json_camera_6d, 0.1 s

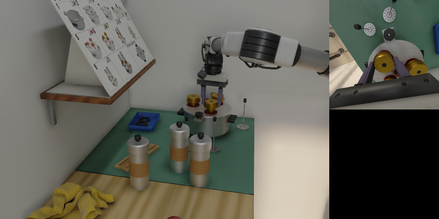R 184 -30 1329, 1 92 39, -92 -15 36, 52. Base. Camera 633, -1 -92 -38
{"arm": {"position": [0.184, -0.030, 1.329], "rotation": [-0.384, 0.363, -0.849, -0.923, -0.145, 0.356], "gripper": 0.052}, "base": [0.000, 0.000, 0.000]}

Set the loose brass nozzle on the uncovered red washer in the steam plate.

{"arm": {"position": [0.183, -0.030, 1.328], "rotation": [-0.783, 0.249, -0.570, -0.622, -0.308, 0.720], "gripper": 0.043}, "base": [0.000, 0.000, 0.000]}
